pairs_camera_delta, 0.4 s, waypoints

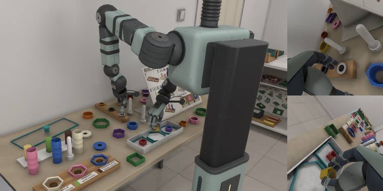R 57 145 1295, -6 94 34, -65 22 -73, 21, tips 13 22 104, 20 56 106, 6 56 105, -9 36 48. L -102 70 1388, -5 93 37, -4 37 -93, 66, tips 13 0 105, 20 -79 105, 5 -79 105, -8 -34 55. Base. Camera 681, 5 -93 -38

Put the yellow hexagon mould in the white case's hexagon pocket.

R: position x=+1 y=+0 z=+2 grip=-15 thumb thumb_x=+1 thumb_y=+8 thumb_z=-2 index index_x=+0 index_y=-5 index_z=-1 middle middle_x=+0 middle_y=-4 middle_z=-2 ring ring_x=+0 ring_y=+0 ring_z=+0 | L: position x=+0 y=+1 z=+0 rotation rx=+0.0 ry=+0.0 rz=+0.0 grip=-1 thumb thumb_x=+0 thumb_y=+0 thumb_z=+0 index index_x=+0 index_y=+0 index_z=+0 middle middle_x=+0 middle_y=+0 middle_z=+0 ring ring_x=+0 ring_y=+0 ring_z=+0 | base forward=+0 left=+0 turn_left=+0.0
